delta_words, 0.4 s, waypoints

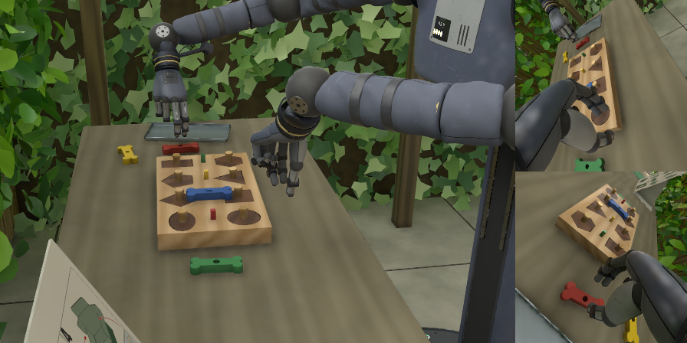R -180 533 1464, 2 100 -4, 22 -4 -97, 34, tips 15 22 124, 23 71 125, 6 71 125, -10 41 66, -22 39 59. L 50 469 1022, 0 100 2, 40 2 -92, 30, tips 14 -25 125, 24 -69 126, 7 -69 125, -10 -40 66, -22 -39 60. Base. Camera 594, 0 40 92, 100 -1 0

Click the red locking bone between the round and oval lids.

R down 4 away 1 tipaway 0 open 1t500500500i500500500m500500500r500500500l500500499 L right 72 down 2 near 63 ccw 8 close 1t500499499i500500500m500500500r500500500l500500500 B500500500
